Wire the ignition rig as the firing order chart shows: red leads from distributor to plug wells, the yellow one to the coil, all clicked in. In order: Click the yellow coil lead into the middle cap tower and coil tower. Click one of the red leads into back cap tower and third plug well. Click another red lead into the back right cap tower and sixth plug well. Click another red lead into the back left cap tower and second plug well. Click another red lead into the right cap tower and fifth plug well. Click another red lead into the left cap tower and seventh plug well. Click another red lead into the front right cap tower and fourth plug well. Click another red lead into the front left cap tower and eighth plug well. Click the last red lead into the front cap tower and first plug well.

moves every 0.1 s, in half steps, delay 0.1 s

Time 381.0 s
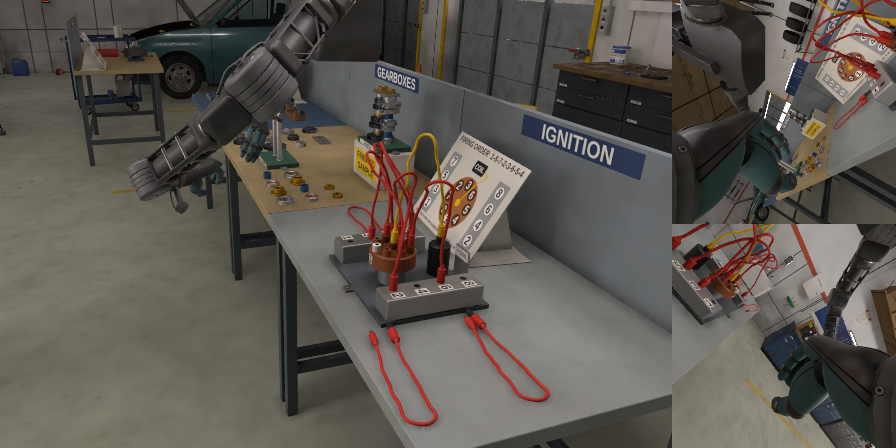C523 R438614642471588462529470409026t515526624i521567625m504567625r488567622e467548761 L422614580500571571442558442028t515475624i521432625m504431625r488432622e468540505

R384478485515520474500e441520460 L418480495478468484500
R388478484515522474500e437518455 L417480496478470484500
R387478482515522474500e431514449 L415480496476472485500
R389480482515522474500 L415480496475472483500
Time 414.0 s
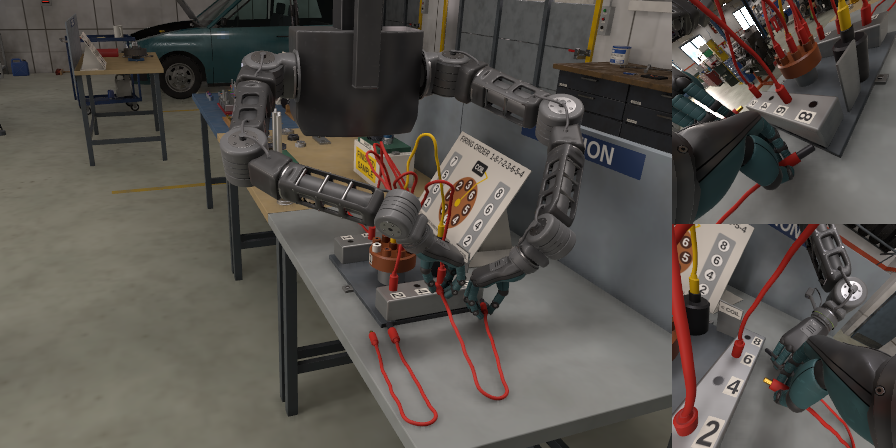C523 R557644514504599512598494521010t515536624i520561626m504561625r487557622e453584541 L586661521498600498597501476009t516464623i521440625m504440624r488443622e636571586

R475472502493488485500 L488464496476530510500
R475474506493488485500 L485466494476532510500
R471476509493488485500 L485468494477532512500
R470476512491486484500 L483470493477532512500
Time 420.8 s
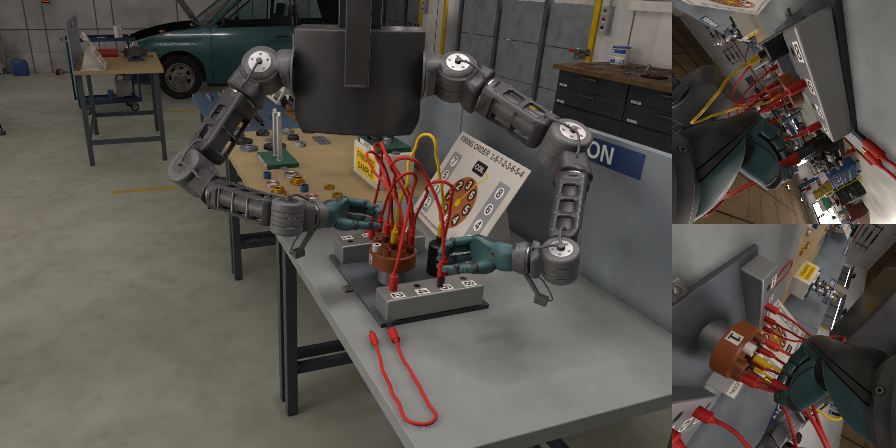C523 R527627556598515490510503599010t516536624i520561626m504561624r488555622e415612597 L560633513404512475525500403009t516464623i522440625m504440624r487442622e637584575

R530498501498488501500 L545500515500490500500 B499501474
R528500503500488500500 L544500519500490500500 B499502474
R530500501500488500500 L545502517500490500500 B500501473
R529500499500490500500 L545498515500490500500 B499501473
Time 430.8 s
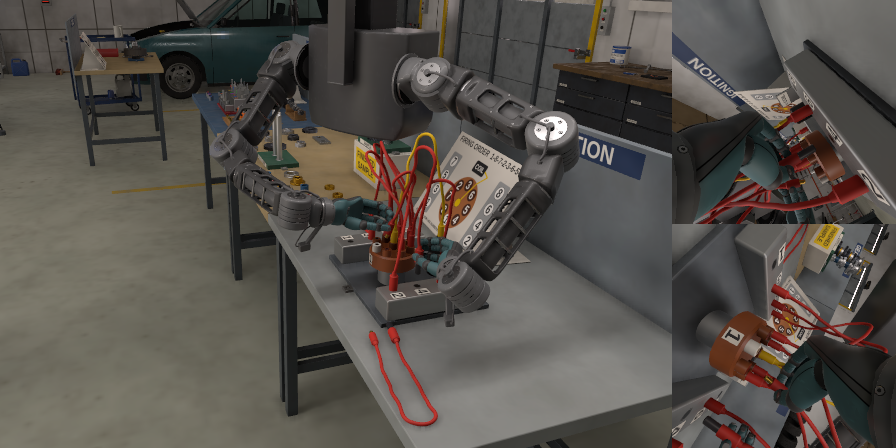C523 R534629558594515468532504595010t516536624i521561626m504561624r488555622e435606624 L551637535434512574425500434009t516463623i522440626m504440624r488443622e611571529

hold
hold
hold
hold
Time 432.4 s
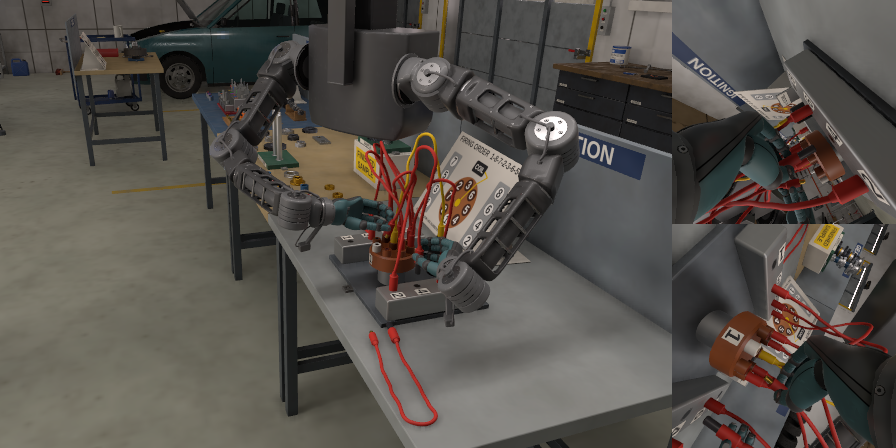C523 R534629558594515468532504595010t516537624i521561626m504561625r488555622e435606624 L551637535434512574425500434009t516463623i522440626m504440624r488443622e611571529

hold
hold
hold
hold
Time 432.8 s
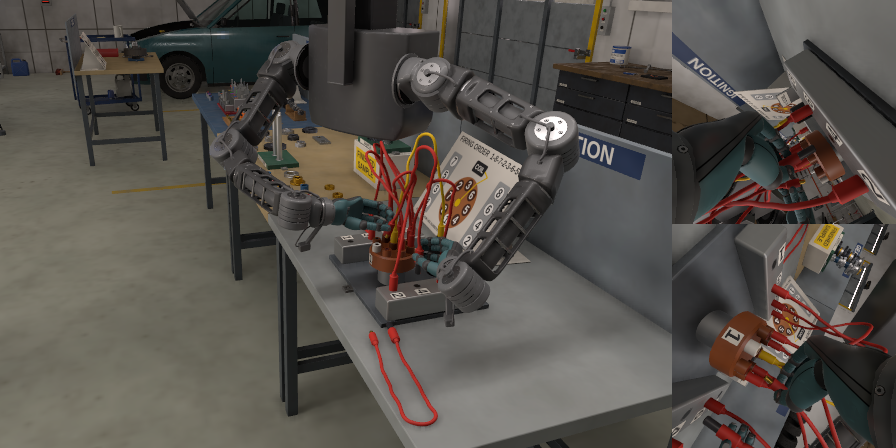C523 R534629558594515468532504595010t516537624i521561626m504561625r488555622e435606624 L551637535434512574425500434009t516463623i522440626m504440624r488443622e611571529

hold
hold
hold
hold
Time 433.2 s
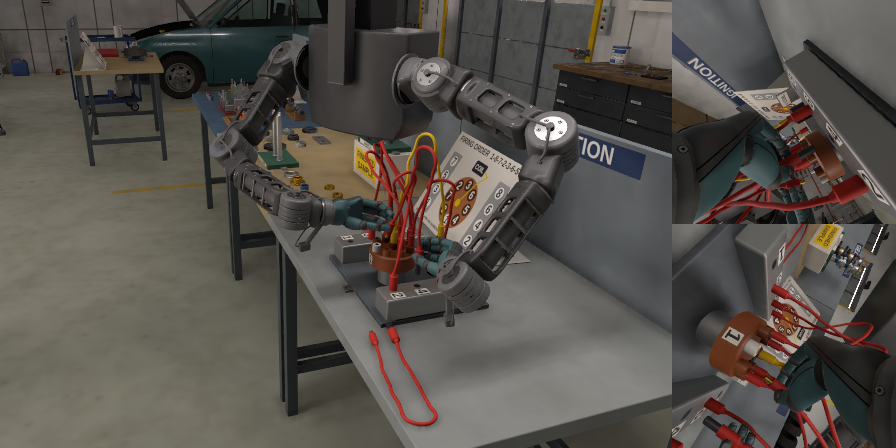C523 R534629558594515468532504595010t516537624i521561626m504561625r488555622e435606624 L551637535434512574425500434009t516463623i522440626m504440624r488443622e611571529

Rt502514496i499487496
hold
hold
hold
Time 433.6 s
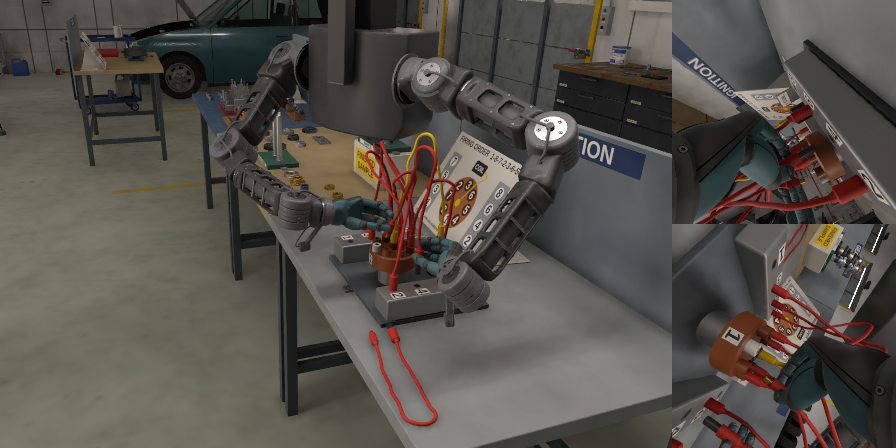C523 R534629558594515468532504595009t516537624i520562626m504561624r488555622e435606624 L551637535434512574425500434009t516463623i522440626m504440624r488443622e611571529

hold
hold
hold
hold
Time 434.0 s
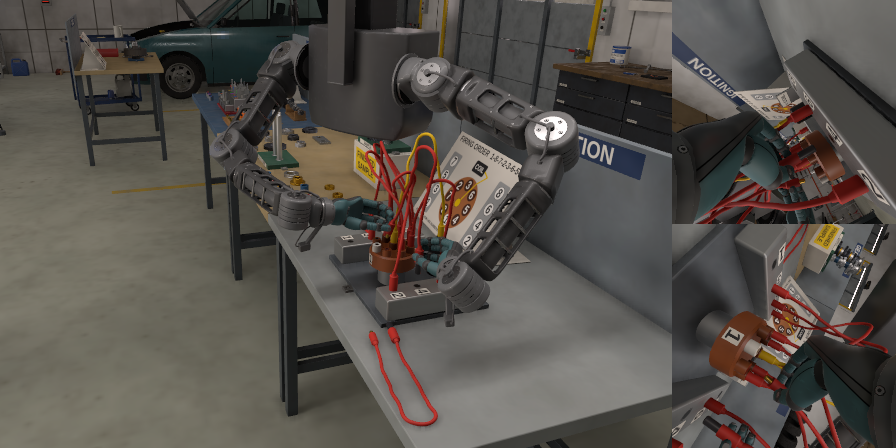C523 R534629558594515468532504595009t516537624i520562626m504560624r488555622e435606624 L551637535434512574425500434009t516463623i522440626m504440624r488443622e611571529

hold
hold
hold
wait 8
Rt501514495i500486495m500498500
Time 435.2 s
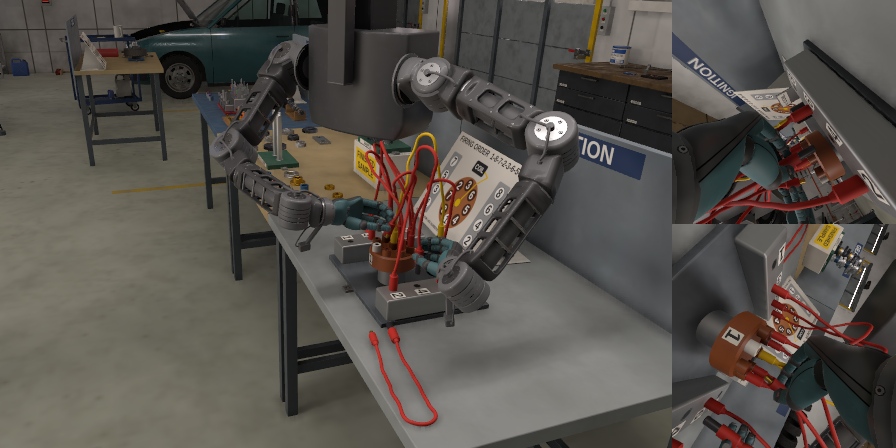C523 R534629558594515468532504595009t516537624i520562626m504560624r488555622e435606624 L551637535434512574425500434009t516463623i522439626m504440624r488443622e611571529

hold
hold
hold
hold
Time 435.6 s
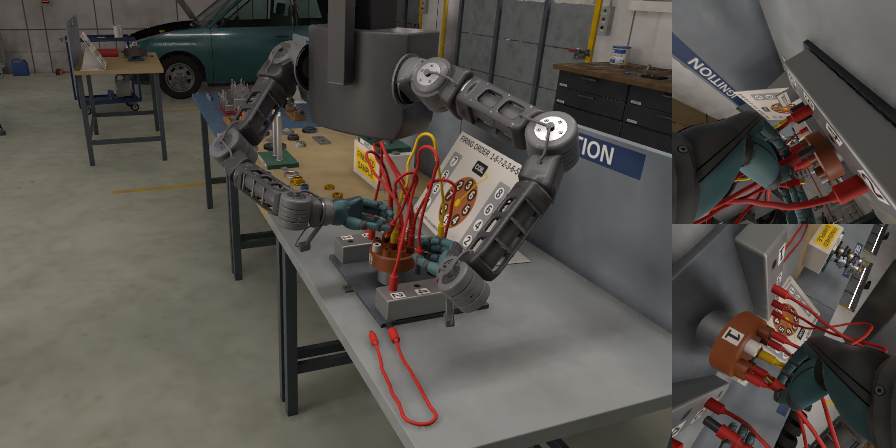C523 R534629558594515468532504595009t516537624i520561626m504560625r488555622e435606624 L551637535434512574425500434009t516463623i522439626m504440624r488443622e611571529

hold
hold
hold
hold
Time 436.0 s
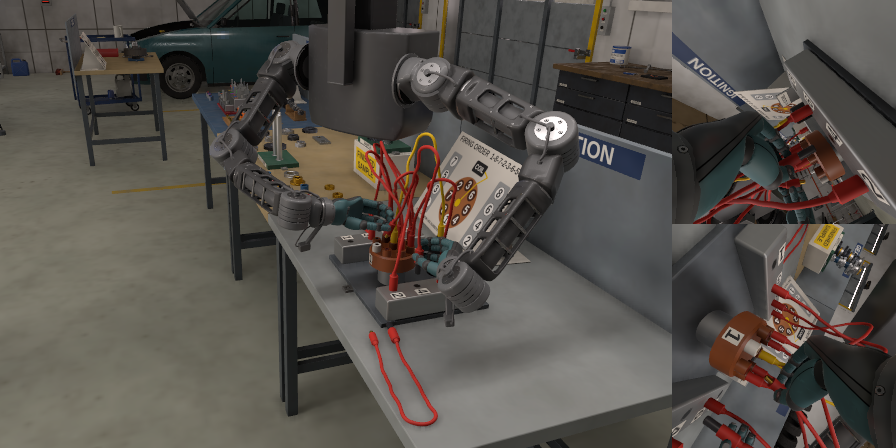C523 R534629558594515468532504595009t516537624i520561626m504560625r488555622e435606624 L551637535434512574425500434009t516463623i522439626m504440624r488443622e611571529

hold
hold
hold
hold
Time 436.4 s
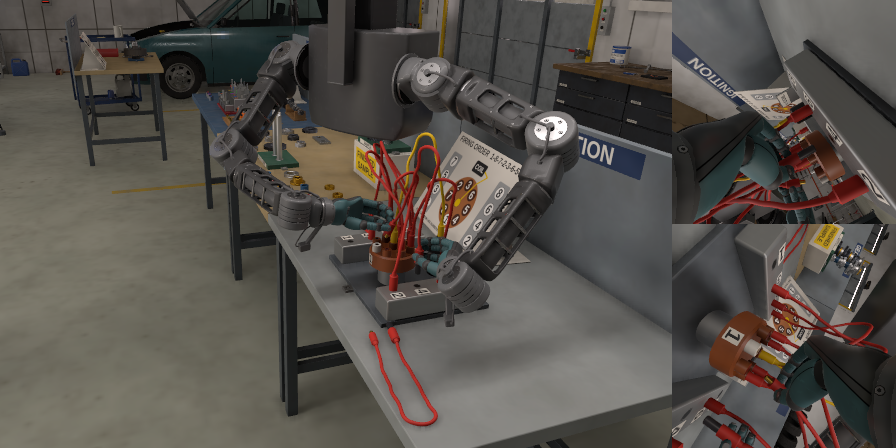C523 R534629558594515468532504595009t516537624i520561626m504560625r488555622e435606624 L551637535434512574425500434009t516463623i522439626m504440624r488443622e611571529

hold
hold
hold
hold
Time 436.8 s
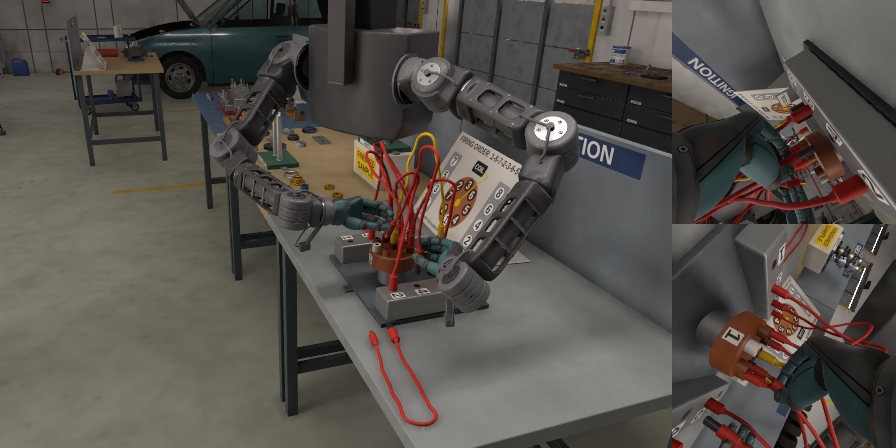C523 R534629558594515468532504595008t516537624i520561626m504560625r488555622e435606624 L551637535434512574425500434009t516463623i522439626m504440624r488443622e611571529

hold
hold
hold
hold
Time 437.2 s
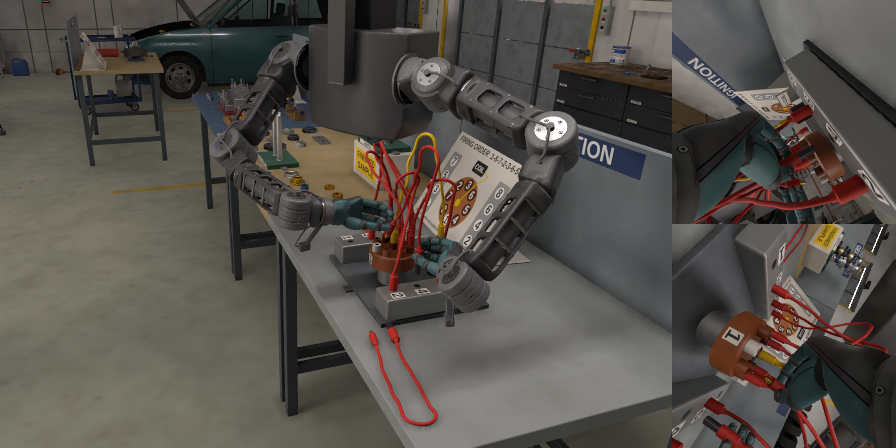C523 R534629558594515468532504595008t515537624i520561626m504560625r488555622e435606624 L551637535434512574425500434009t516463623i522439626m504440624r488443622e611571529

hold
hold
hold
R500506500499500492500 L502504499
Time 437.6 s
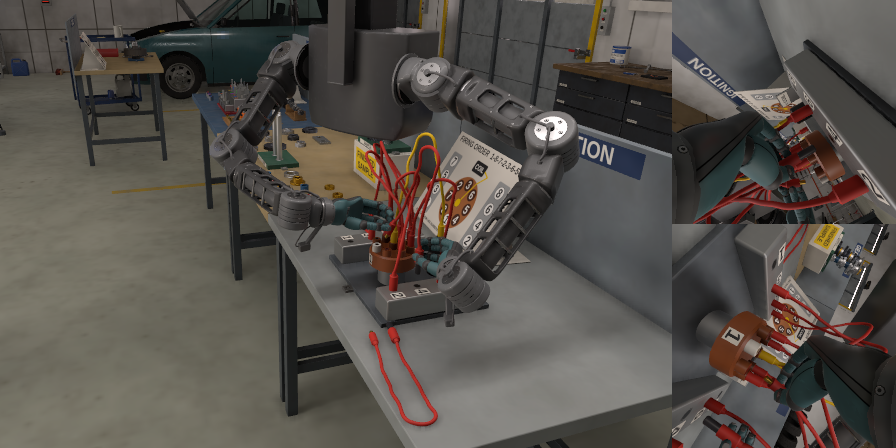C523 R534629558594515468532504595008t515537624i520561626m504560625r488555622e435606624 L551637535434512574425500434009t516463623i522439626m504440624r488443622e611571529

R498512501496500482500 L501508497499500503500
R498518501494500477500 L503512497497500503500
R498516501493500477500 L501512497497500503500
R498516501493500477500e519516506 L501510497497500503500
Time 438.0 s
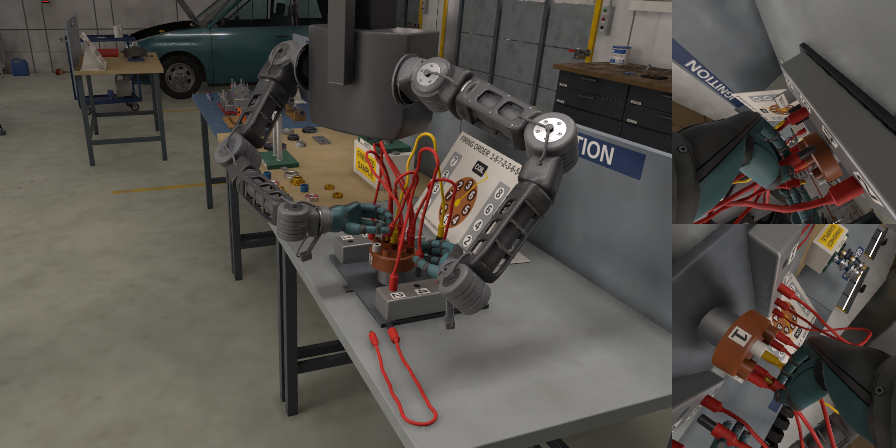C523 R534632558595501468532502595008t515537624i520561626m504560625r488555622e439611626 L551639534434512574425498434009t516463623i522439626m504440624r488443622e610572529

R498516501493500477500e515506499 L501510497
R498516501494500477500e513502496 L501512497497500503500
R498514501495500478500e515502493 L501512496
R500512500e511502494 L501510497
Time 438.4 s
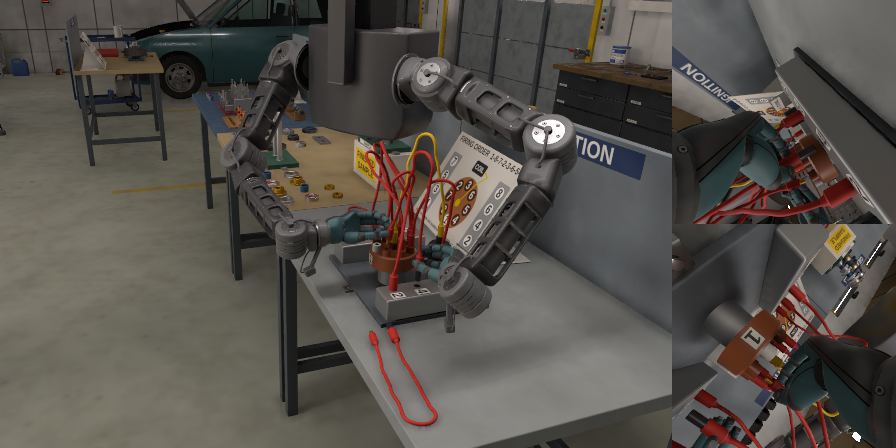C523 R533634558594485468532501595008t515537624i520561626m504560625r488555622e442612626 L551642534434512574425495434011t517464623i522438626m504439625r488443622e610573529

R500510500 L499508498
L500506500
R500502500500500500500
hold
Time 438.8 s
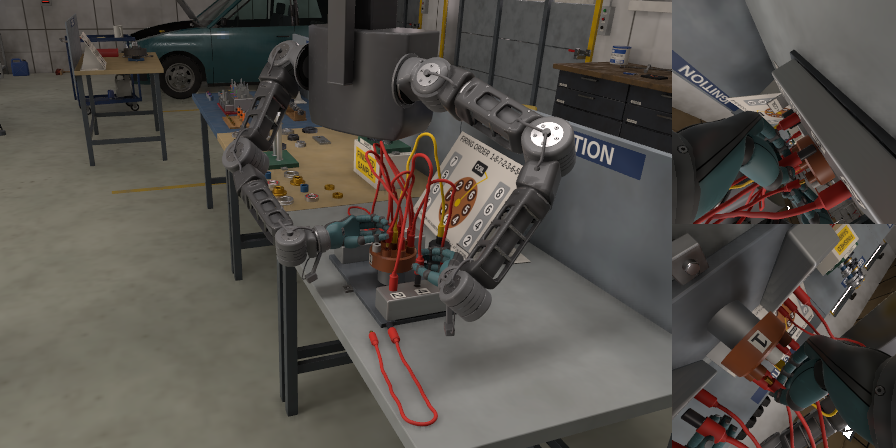C523 R533635558593483468532501595008t515537624i520561626m504560625r488555622e442612625 L551643533434512574425495434012t517465624i522438626m504438625r488443622e609574529

hold
hold
Rt504513495
hold
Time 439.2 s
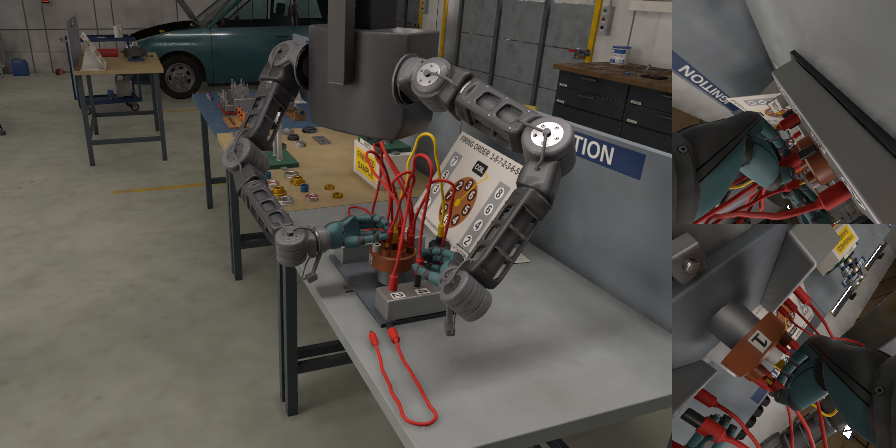C523 R533635558593483468532501595008t515537624i520561626m504560625r488555622e443612625 L551643533434512574425495434012t517466624i522438626m504438625r488443622e609574529

hold
hold
hold
hold
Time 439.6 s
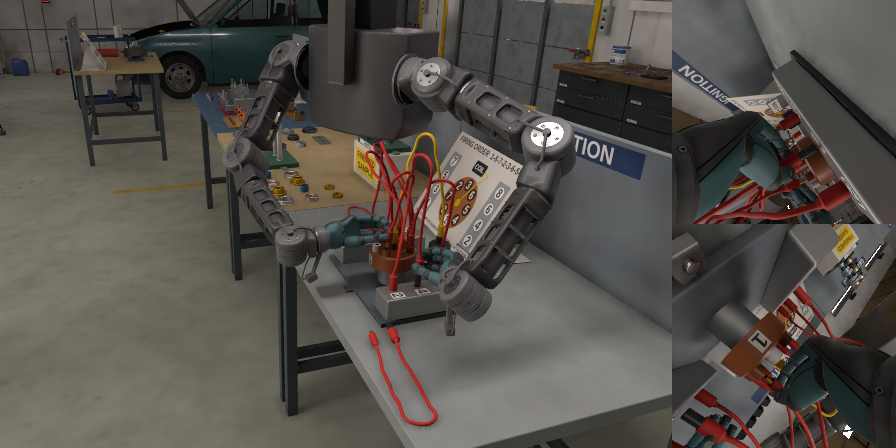C523 R533635558593483468532501595008t516537624i520561626m504559625r488555622e442612625 L551643533434512574425495434013t517466624i522438626m504438625r488443622e609574529

hold
hold
hold
hold
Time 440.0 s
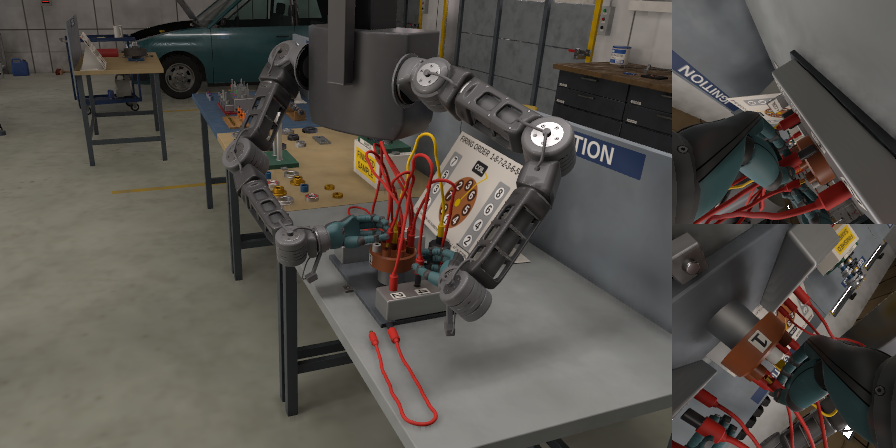C523 R533635558593483468532501595008t516537624i520561626m504559625r488555622e442612625 L551643533434512574425495434013t517466624i522438626m504438625r488443622e609574529

R500504500 L499504503
R501508502 L499508503
R501510502 L501510502
R503510501 L500510500
R502510499 L500510500
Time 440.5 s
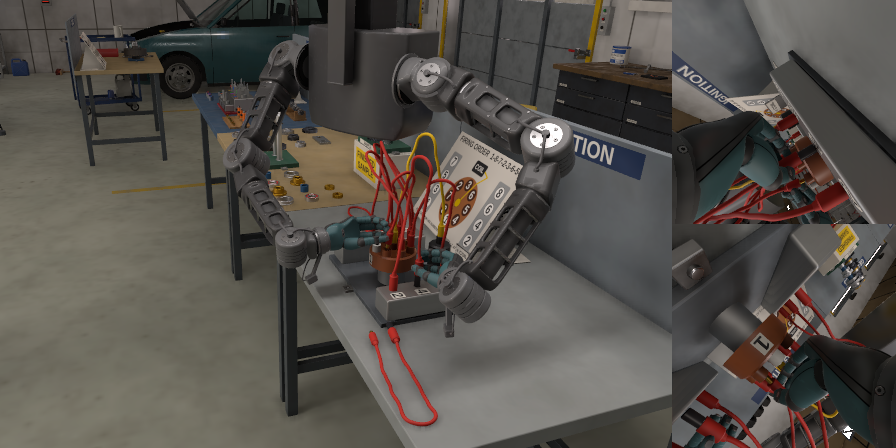C523 R533637559593483468532501595008t516537624i520561626m504559625r488555622e443613625 L551644534434512574425495434013t517466624i522438626m504438625r488443622e609575529

R500510500 L500508500
Rt502514495i500487495m500499499
Rt503514495
Rt504516494i500485494m500498499 L500502500
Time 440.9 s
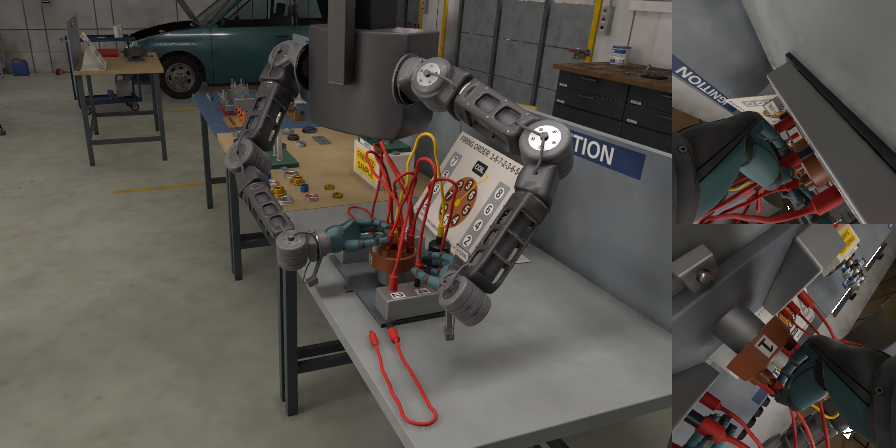C523 R533638559593482468532501595008t514538624i521560626m504560624r488555622e444613625 L551646534434512574425495434013t517466624i522438626m504438625r488443622e608576529

Rt505518493i499484494m500497499
Rt505519493
Rt505521491i499482493m500496498r500499500 Lt501477491i498517494m501508497
R496504499508500504500t506523491i499481493m500495498 L499502503t501475490i498518493
R494504500519500506500t506523490i499480492 L499504503498500501500
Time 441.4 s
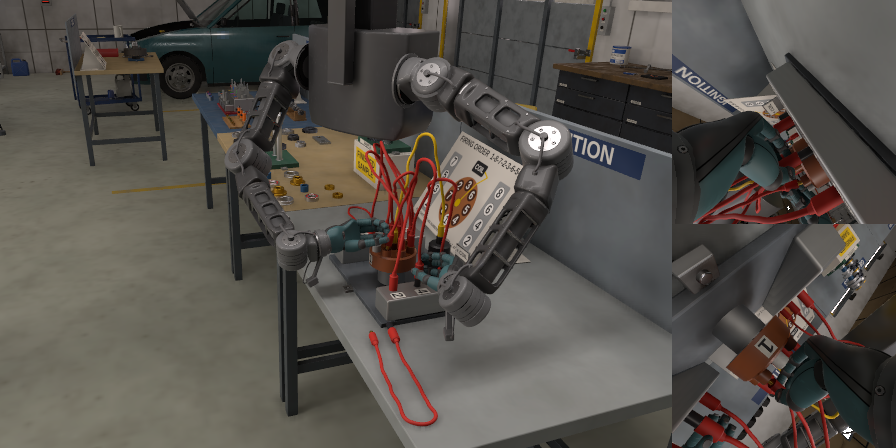C523 R533638559593482468532501595007t514538623i521560626m504560624r488555622e444613625 L551646534434512574425495434013t516466624i521438626m504438625r488443622e608576529

R490504501524500509500m500494498 L499512503t502474490m500509497
R490506501526502508500 L501522502
R490512501519502506500t506519493i500483493m500495498r500499500 L501528502
R492518502t506513496i500486495m500497499 L501526502
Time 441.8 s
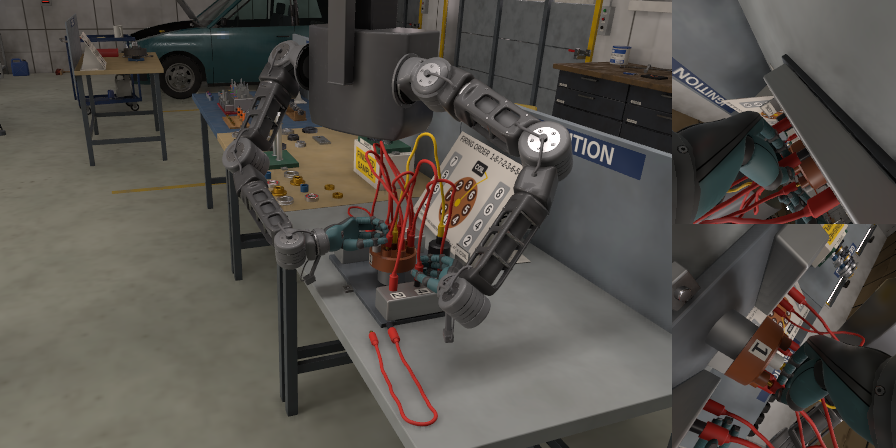C523 R532638558594492466533488594005t514539623i520559626m504559625r488554622e442612626 L551649534433513574425494434012t515466624i520438626m504438626r488443622e607578529

R492522502t505507498i500490496m501498499 L501522502
R496518501t500498500i501498499m500503501 L501522502
R500512500 L501518502
R500508500t499500500m500502501 L499514503
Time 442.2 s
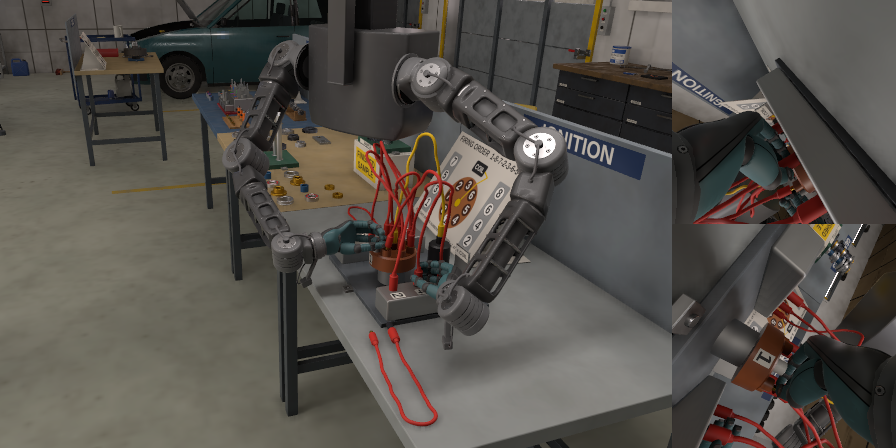C523 R531641558594493466533486593000t516543622i520555624m504558624r488554622e443613626 L551652534434512574425495434013t514466624i519438626m503438626r488443622e606580529

R500508500i500498500
R500510500
hold
R501508502
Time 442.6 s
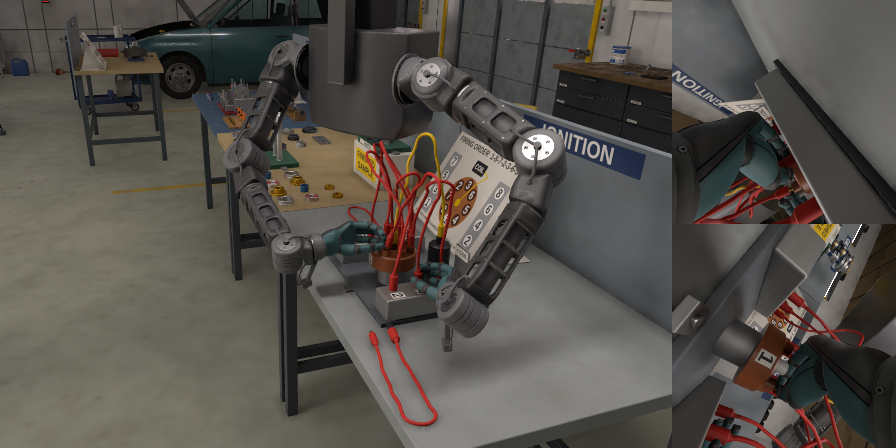C523 R531642558594494466533486593000t515543622i520556625m504559625r488554622e443612625 L551652534434512574425495434013t514466624i519438626m503438626r488443622e606580529

hold
hold
hold
hold
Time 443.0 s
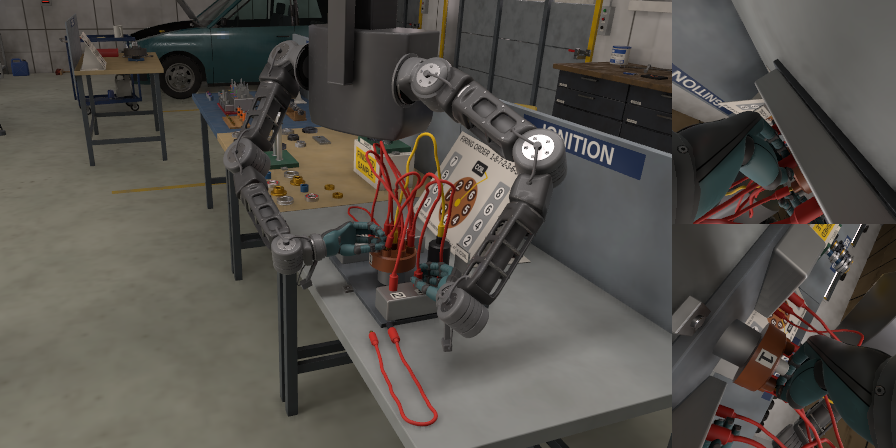C523 R531642558594494466533486593000t515543622i520556625m504559625r488554622e443612625 L551652534434512574425495434013t514466624i519438626m503438626r488443622e606580529

hold
hold
R503508501
R503514501
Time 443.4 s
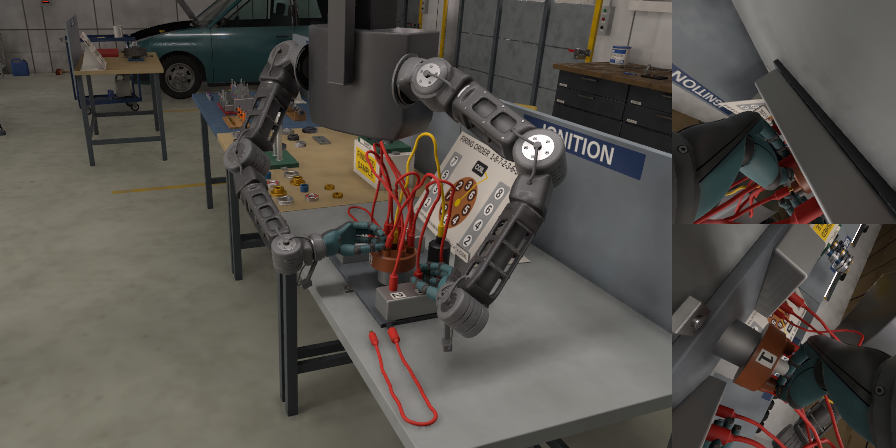C523 R531642558594494466533486593000t515543622i520556625m504559625r488554622e443612625 L551652534434512574425495434013t514466624i519438626m503438626r488443622e606580529

R503518501
Ri501498499m500499500
R504516505
hold
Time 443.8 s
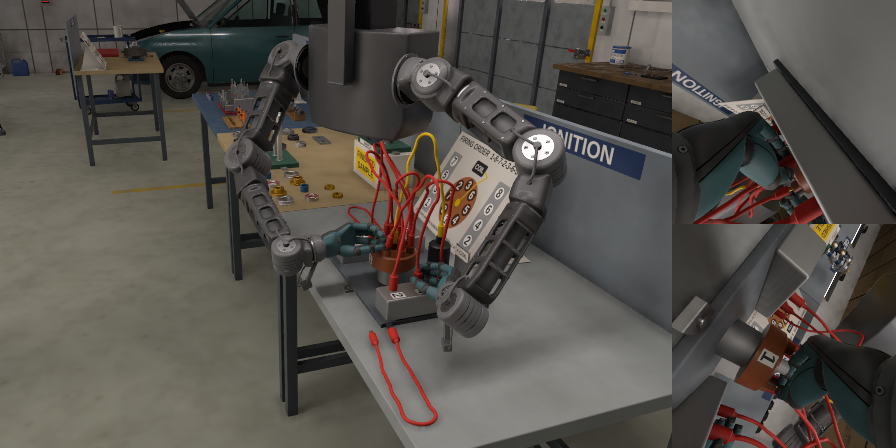C523 R531642558594493466533485593000t515543622i520555625m504560625r488554622e444612625 L551652534434512574425495434012t514465624i519438626m503438626r488443622e606580529

hold
hold
R504514505
R504510505 L501504502
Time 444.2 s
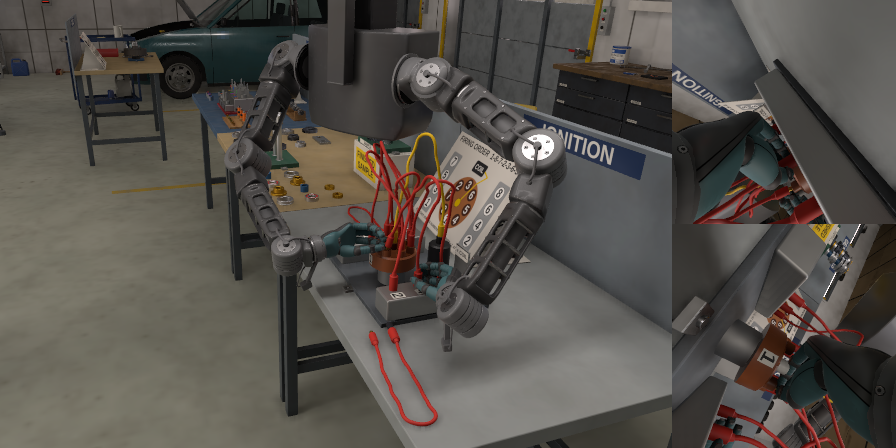C523 R531642558594494467532485593000t515543622i520555625m504560625r488554622e444612625 L551652534434512574425495434012t514465624i519437626m503438626r488443622e606580529

R506504506 L501500502
R506500506 L501496502
R506496506t500498501i501500500m500501500 L501494502
Rm500501500
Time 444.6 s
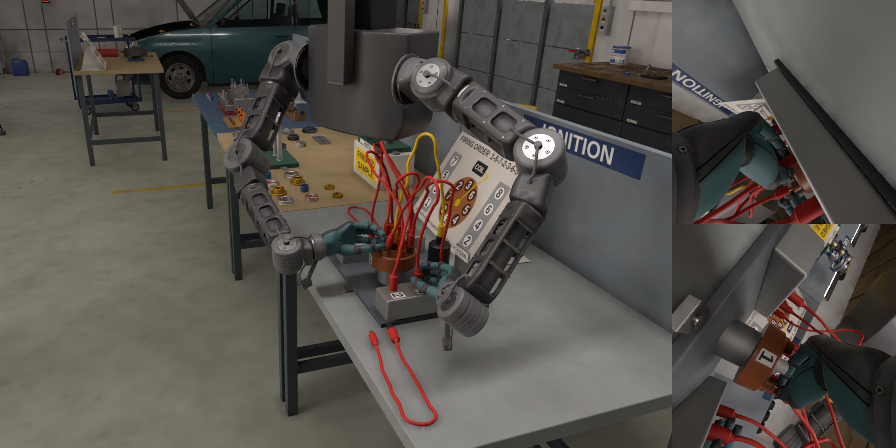C523 R531642558594494466533486593000t515543622i520554624m504559625r488554622e443612625 L551652534434513574425494434012t515465624i520438626m504438626r488443622e606579529

R503500503
Rt501505498i500498499m500499499
Rt501506498i500497499m500498499
Rt501507498i500496499
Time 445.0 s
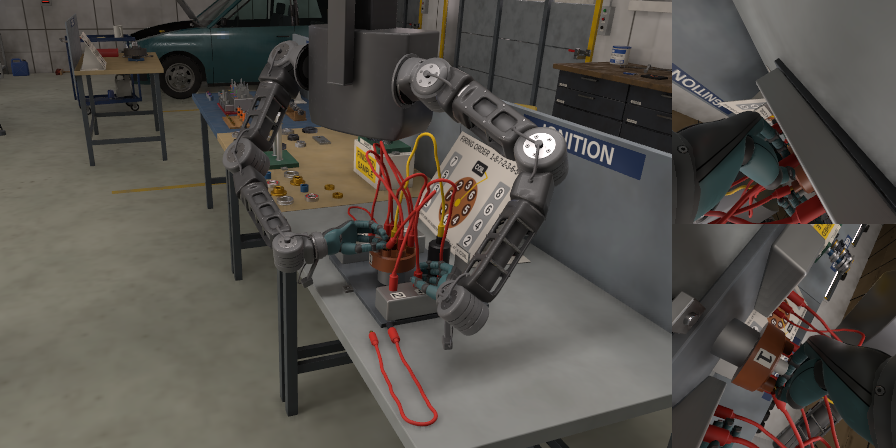C523 R532641558594494466533486593000t515543623i521554624m504559624r488554622e443613625 L551651534434513574425494434012t516466624i520438626m504438626r488444622e606579529

Rt501507498m500498500
Rt501505498m500499500
Rt501501500i500499500m500501501
Rt500497500i500501500m500503501r500502500 L501500502
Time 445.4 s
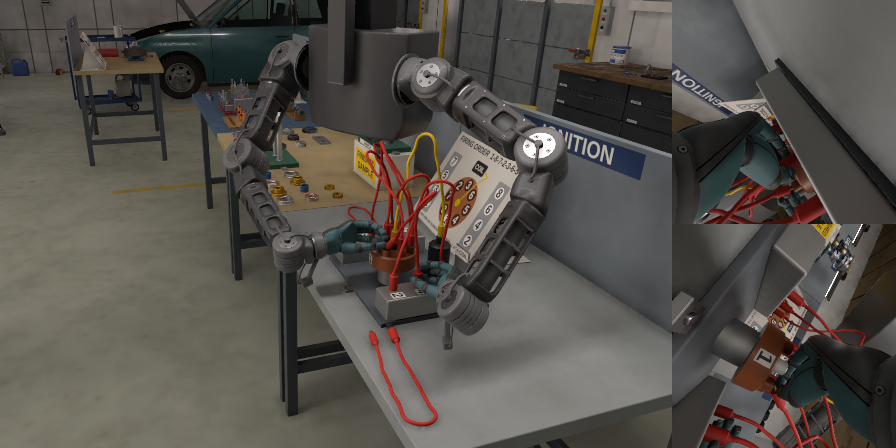C523 R532641558594494466533486593000t515544623i521554625m504557624r488554622e443613626 L551651534434513574425494434012t516466624i520438626m504438626r488444622e606579529

R500500500t500490501i500507500m500507501r500508500 L501502502
Rt500484502i500512501m500509501
Rt500485502i500513501m500508501r500512500 L501502502
R489498504i500509501m500505500r500509500
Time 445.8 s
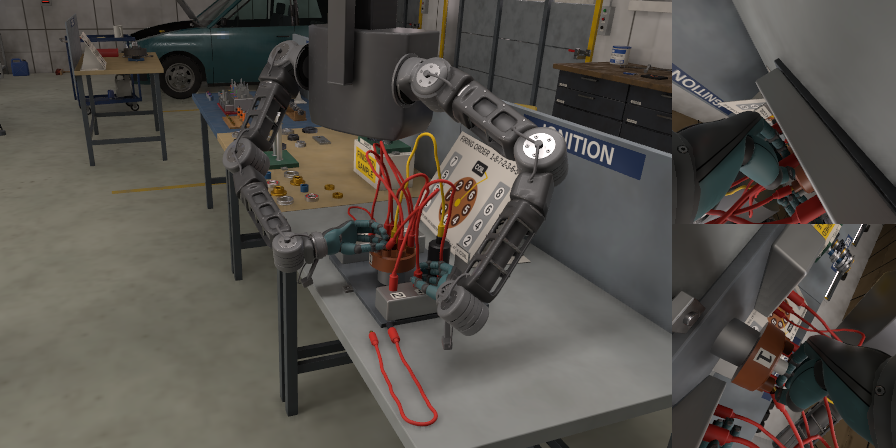C523 R532641558594494466533486593016t515532624i521562625m504565625r488561621e443613626 L551652534434513574425494434012t516466624i520438626m504438626r488444622e606579529

R476492510t500496500
R465480514i500501500
R461468515
R466466513
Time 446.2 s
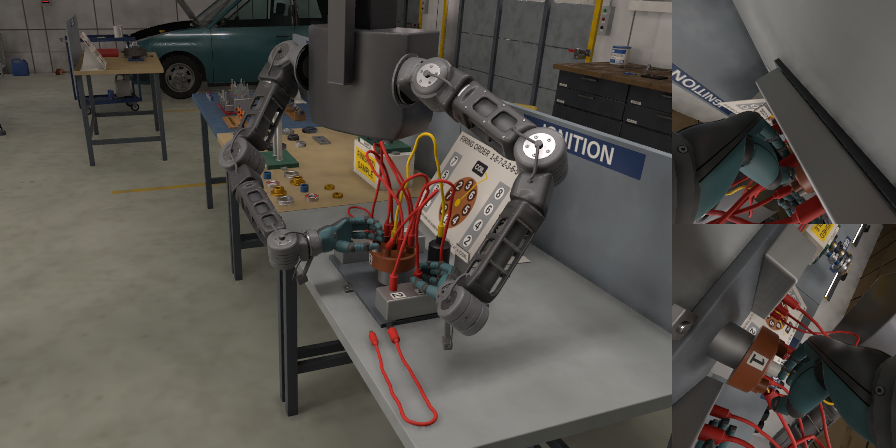C523 R526637560594494465534486593027t515526624i521568626m504568625r488568622e436612629 L551652534434513574425494434012t516466624i520438626m504438626r488444622e606579529

R476474510
R489484506
hold
hold
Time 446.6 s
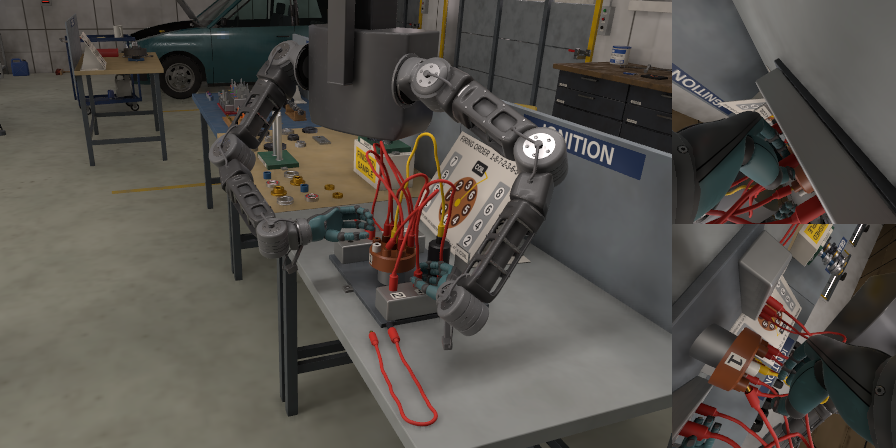C523 R522634562594494465533486593027t515526624i521568626m504568625r488569622e432611631 L551652534434513574425494434012t516466624i520438626m504438626r488444622e606579529

hold
hold
hold
R501502502
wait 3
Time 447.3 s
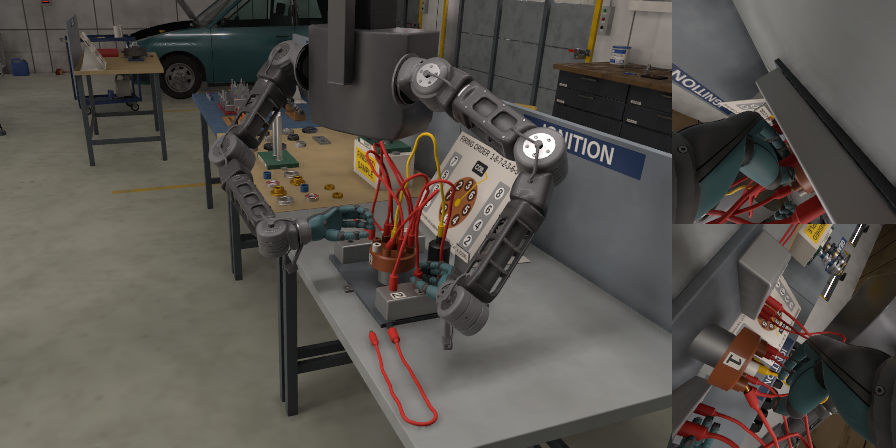C523 R522634562594494466533486593027t515526624i521568626m504568625r488568621e432611631 L551652534434513574425494434012t516466624i520438626m504438626r488444622e606579529

Ri500499500m500499500r500499500
hold
R506502500499500504500
R520508496497500511500
R531512492495498518500
R537514490495498523500
R535516491495500523500
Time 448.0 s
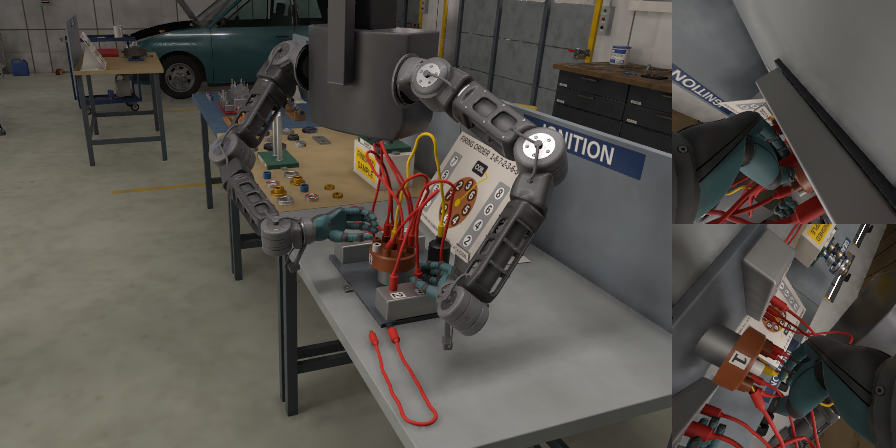C523 R527636561594501466534491594026t515526624i521567626m504567625r488568621e433609627 L551652534434513574425494434012t516466624i520438626m504438626r488444622e606579529

R535516493495500523500
R531514492495500518500
R517506494497500511500
hold
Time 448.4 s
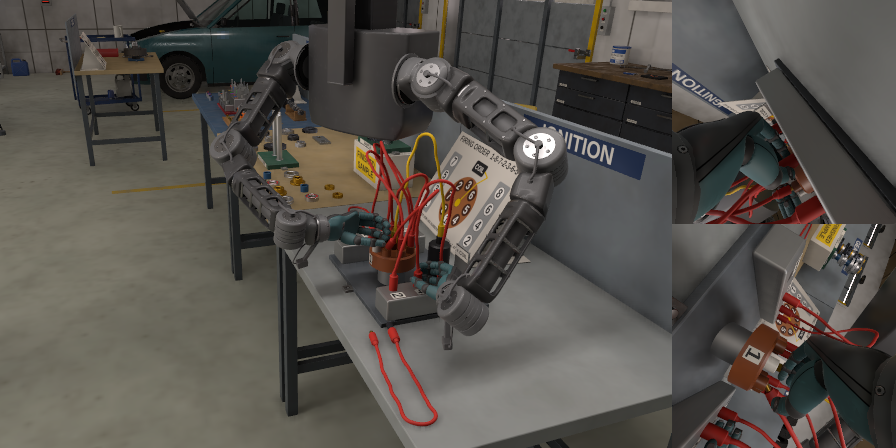C523 R533639559593514466534500594026t515526624i521567626m504567625r488568621e435606624 L551652534434513574425494434012t516466624i520438626m504438626r488444622e606579529

hold
R501500502
hold
hold
R484496507
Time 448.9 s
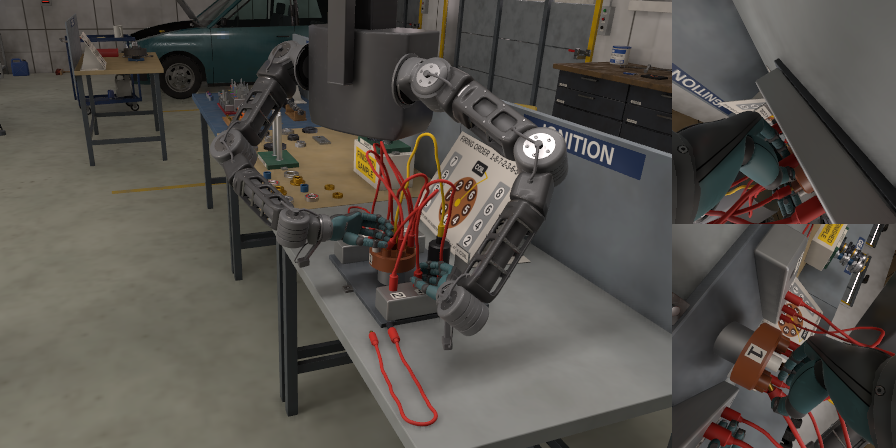C523 R533639559593514466534500594026t515526624i521567626m504567625r488568621e435606624 L551652534434513574425494434012t516466624i520438626m504438626r488444622e606579529

R468490512
R456482514
R459474516
R468476512
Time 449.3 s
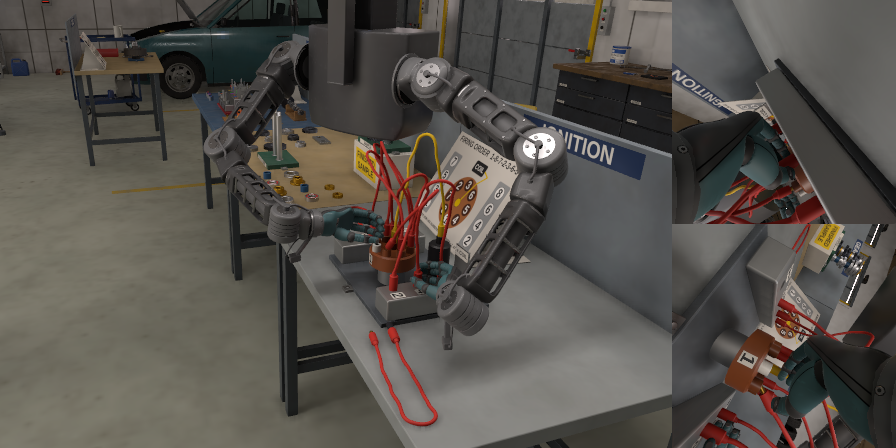C523 R526636561593514466535500594026t515526624i521567626m504567625r488568621e428605627 L551652534434513574425494434012t516466624i520438626m504438626r488444622e606579529

R480482509
R491490505
hold
hold
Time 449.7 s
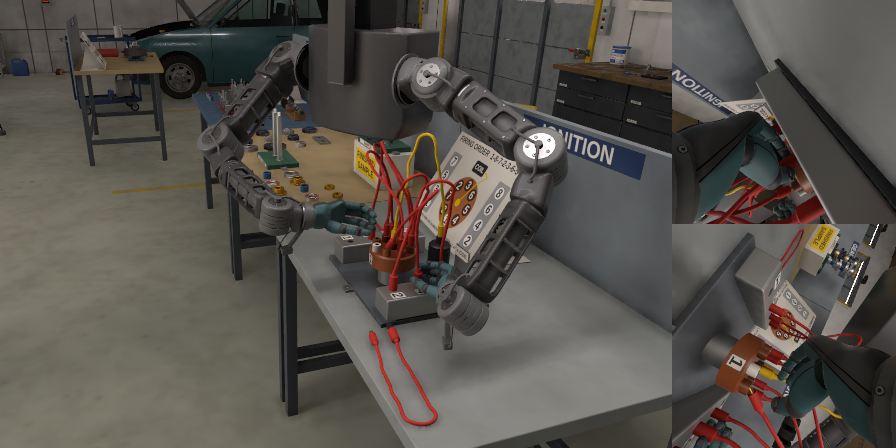C523 R523633562593514466534500594026t515526624i521567626m504567625r488568621e425604629 L551652534434513574425494434012t516466624i520438626m504438626r488444622e606579529

hold
R506504498t500504499i500497499m500499500r500499500
R513510496t500508499i500495499m500498500
R527520493t500503500i500498500m500499500
R537526490t500498500i500501500
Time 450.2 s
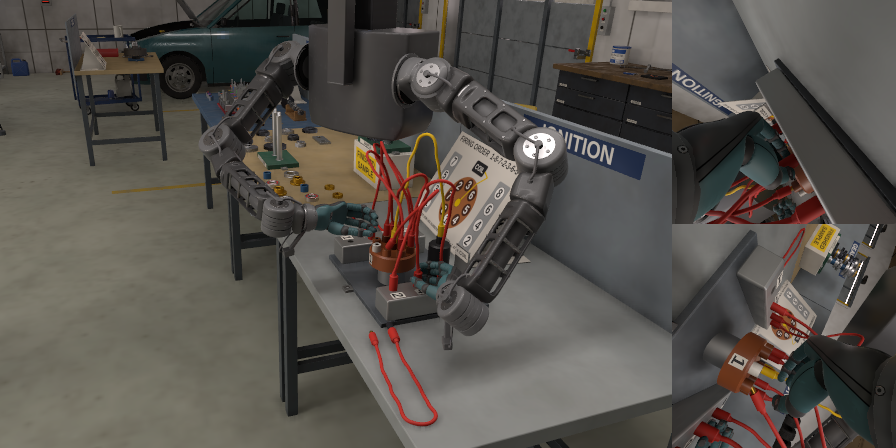C523 R526635562593514466534500594018t515531624i521564625m504566625r488567621e428605627 L551652534434513574425494434012t516466624i520438626m504438626r488444622e606579529

R540522487t500496501
R534514487i500502500
R521506493
hold
